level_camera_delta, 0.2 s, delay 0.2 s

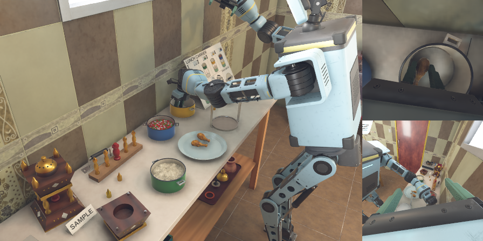R 202 299 1569, -33 27 -91, -89 -40 21, 110. L -13 809 1462, -20 97 10, 64 5 76, 31. Base. Camera 846, 0 52 85, 100 0 0

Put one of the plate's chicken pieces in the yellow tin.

R500500500 L500507500500500500499 B500500500
